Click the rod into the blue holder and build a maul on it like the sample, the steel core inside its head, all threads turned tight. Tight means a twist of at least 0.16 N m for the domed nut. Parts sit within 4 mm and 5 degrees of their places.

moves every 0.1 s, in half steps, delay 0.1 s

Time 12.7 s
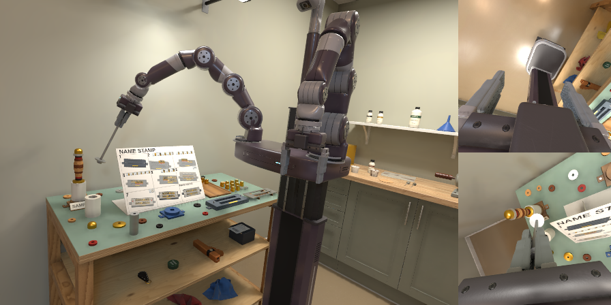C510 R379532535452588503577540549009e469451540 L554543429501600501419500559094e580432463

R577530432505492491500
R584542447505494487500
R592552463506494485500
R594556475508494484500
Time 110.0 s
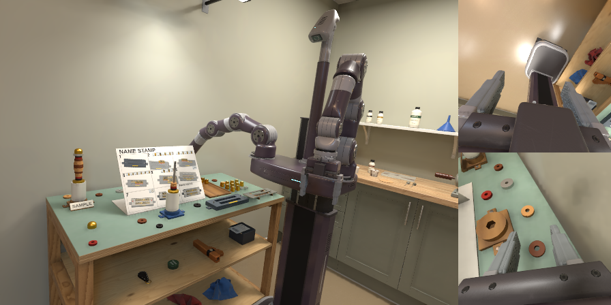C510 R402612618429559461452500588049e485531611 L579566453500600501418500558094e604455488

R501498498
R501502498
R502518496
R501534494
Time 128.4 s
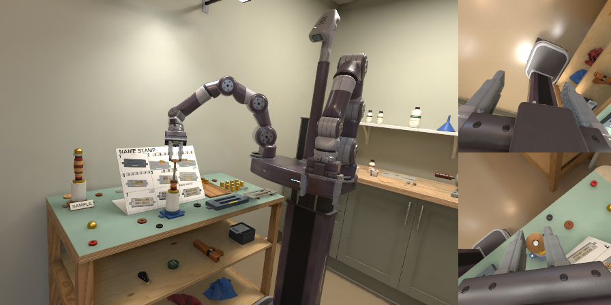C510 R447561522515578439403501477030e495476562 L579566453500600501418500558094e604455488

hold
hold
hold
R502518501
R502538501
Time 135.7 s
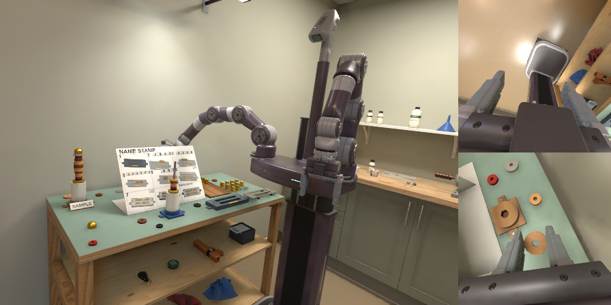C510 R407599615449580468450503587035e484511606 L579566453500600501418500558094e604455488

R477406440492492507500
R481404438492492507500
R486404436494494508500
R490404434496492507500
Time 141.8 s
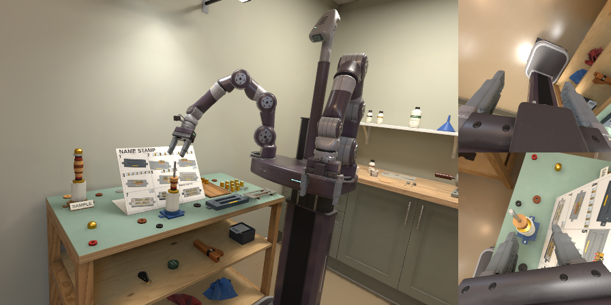C510 R442558543474581448408496540054e510467568 L579566453500600501418500558094e604455488

R464454599493530512500
R468460603493530512500
R473464608493532512500
R479474609494532511500
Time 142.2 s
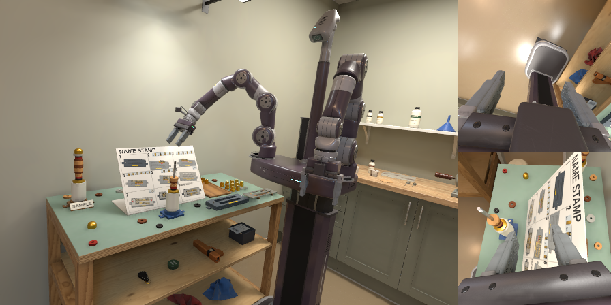C510 R434549563456575451419491559054e514465575 L579566453500600501418500558094e604455488

R483482613495534509500
R489492614495534509500
R494500614496534507500
R500508615497534505500
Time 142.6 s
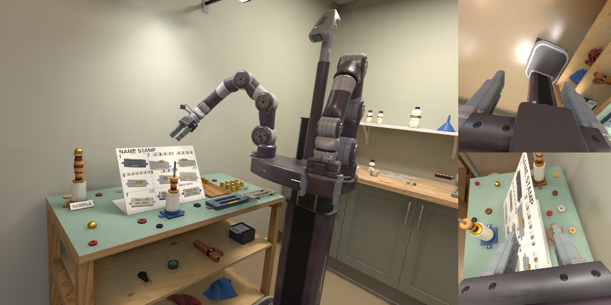C510 R431546587441570460436490576054e515466582 L579566453500600501418500558094e604455488

R507518615498534504500
R514526611498534504500
R517532609497534501500
R524540605498532499500
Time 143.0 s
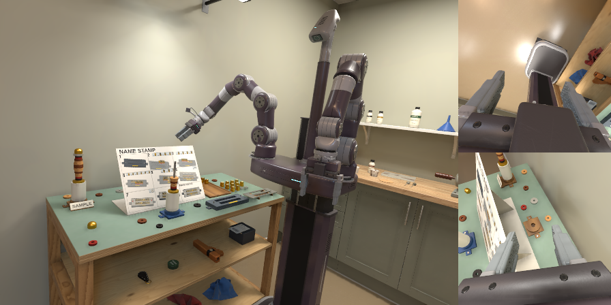C510 R433550611431567473456491589054e516469590 L579566453500600501418500558094e604455488

R530546602499532497500
R535552597499530497500
R539554593500530496500
R545558587499528493500
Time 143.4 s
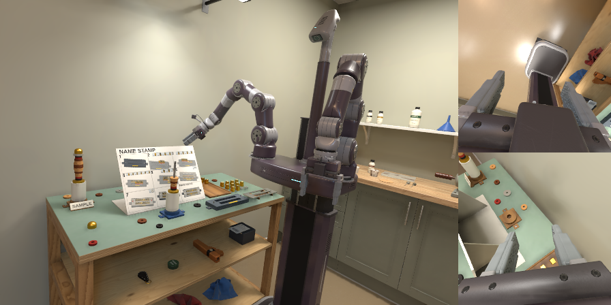C510 R439561632428568487476493597054e515475600 L579566453500600501418500558094e604455488

R549564582499528493500
R553568575499526493500
R559570572498526490500
R562572567498526490500
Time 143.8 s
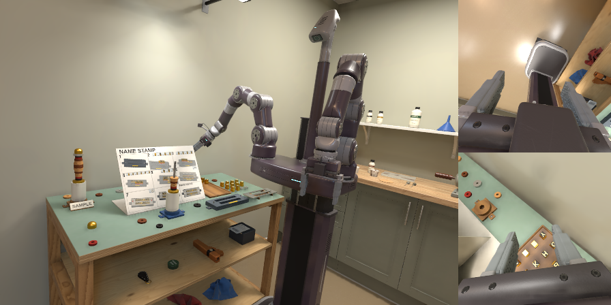C510 R449574649430572499494496600054e516482609 L579566453500600501418500558094e604455488

R566576560498524490500
R568578552498522487500
R571578546498522487500
R573580538498522487500
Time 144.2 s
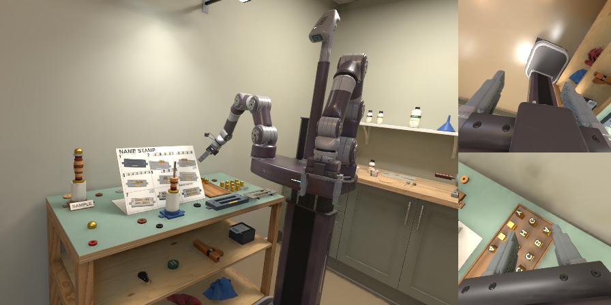C510 R462590661437577508510498599054e519491617 L579566453500600501418500558094e604455488

R575580533496520486500
R570574526496518486500
R563566517497516489500
R551552511498512490500
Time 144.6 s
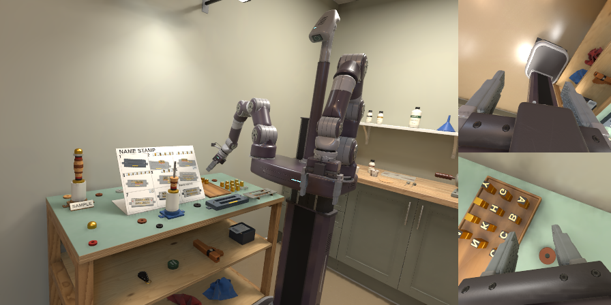C510 R477607668445582513523500597054e523500624 L579566453500600501418500558094e604455488

R537536506499508493500
R520518501500504496500
hold
hold
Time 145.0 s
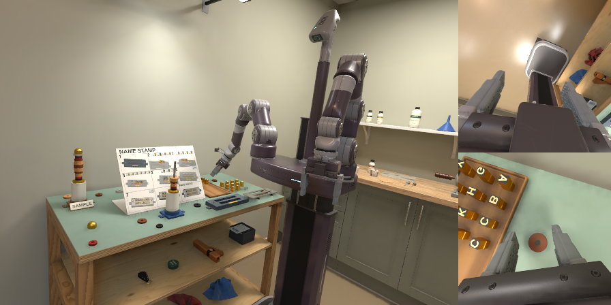C510 R483614670449585515528500596054e525505627 L579566453500600501418500557094e604455488

hold
R501498498
hold
hold
R499498497
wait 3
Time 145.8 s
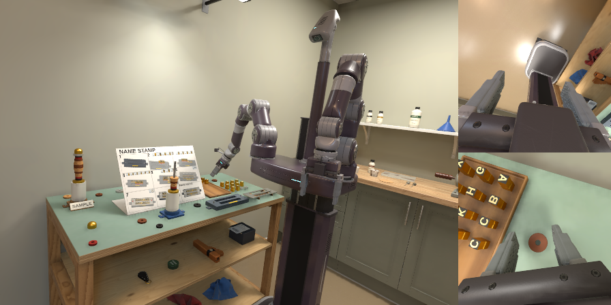C510 R483614669449585515528500596054e525505627 L579566453500600501418500558094e604455488

R502516496
R504534497
R503540499
R503534499
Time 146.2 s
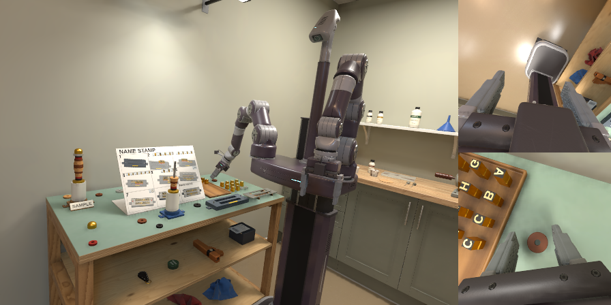C510 R483619669449585515528500596054e525508627 L579566453500600501418500558094e604455488

R501520498
R501504498
hold
R501498498500502500460
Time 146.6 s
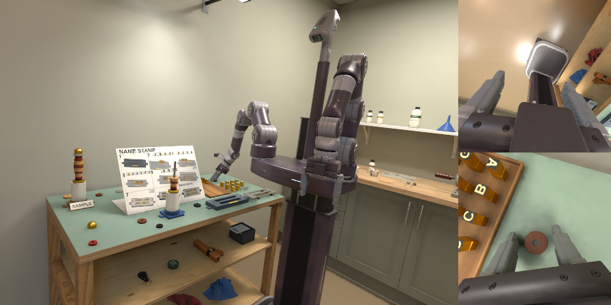C510 R483622669449585515528500596054e525513628 L579566453500600501418500558094e604455488

R501498498500500500460
R501498498500500500460
R501498498
R499494497
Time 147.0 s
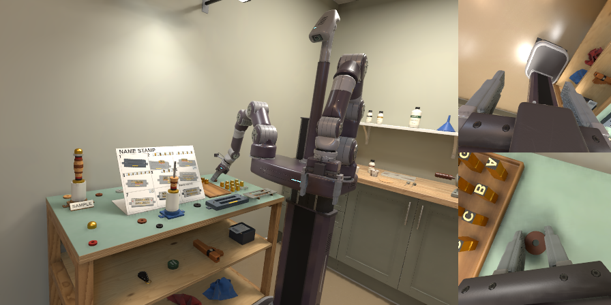C510 R483622670449585515529500596033e525513628 L579566453500600501418500558094e604455488

R497476496
R493454496499502502500
R474440493498506504500
R455434487497512505500
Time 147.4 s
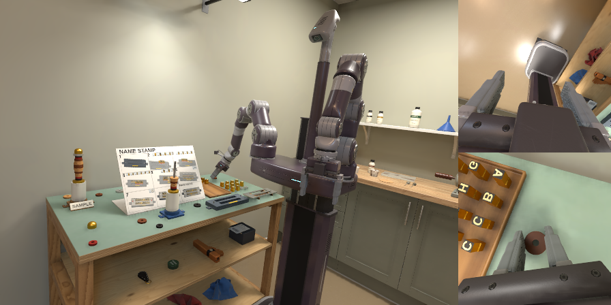C510 R482616669449584516530500595033e525509627 L579566453500600501418500558094e604455488

R438428481494516506500
R427424475494516508500
R424422469495516509500
R427424463495516509500
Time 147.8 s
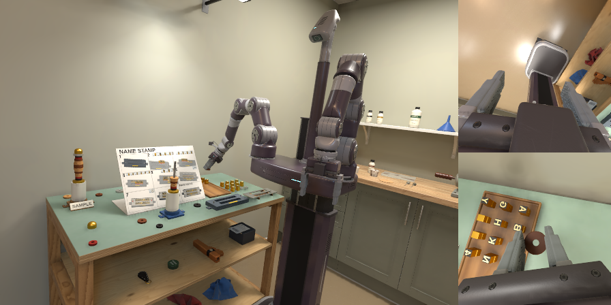C510 R468601666447582519541505591033e519498621 L579566453500600501418500558094e604455488

R429426458495516509500
R429426454495514509500
R433428447495512509500
R435430443495512509500
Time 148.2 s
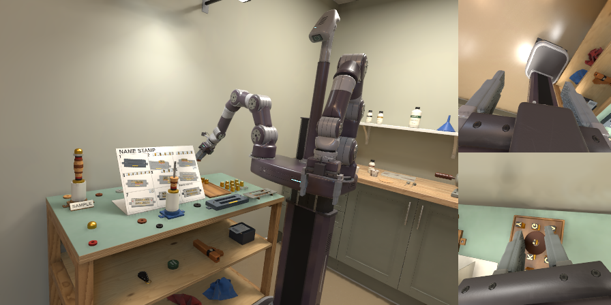C510 R453586657444580523551510586033e513487610 L579566453500600501418500557094e604455488

R438432438495512509500
R439434432495510509500
R443438427495508509500
R447440425495506509500
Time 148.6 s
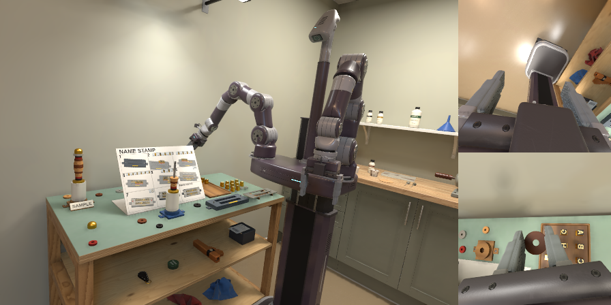C510 R440572643441577526557516581033e510478599 L579566453500600501418500558094e604455488

R452444420496506507500
R454448415497506505500
R458450412497504505500
R461452407497502505500
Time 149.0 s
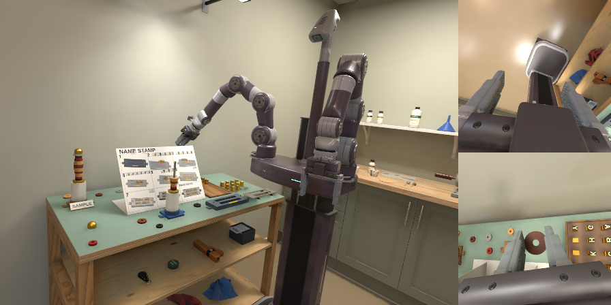C510 R429560626439574527560521577033e510471587 L579566453500600501418500558094e604455488

R467460404495502504500
R472464399
R477468398
R483472396497500501500
